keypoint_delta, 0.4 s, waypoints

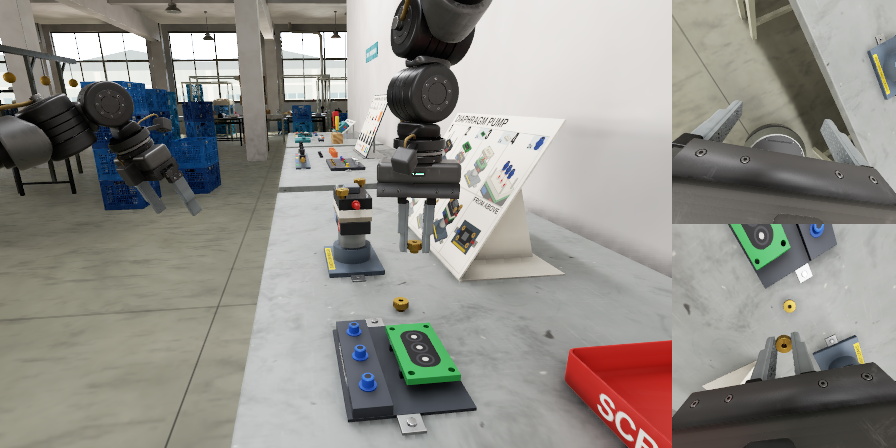R 112 201 551, 0 100 0, -99 0 17, 21. L -311 187 734, 32 91 27, 81 -11 -58, 110. Base. Camera 298, -1 29 96, 100 2 0

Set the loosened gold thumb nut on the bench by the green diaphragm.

R530557435471500489532500511 L500500500 B500500500
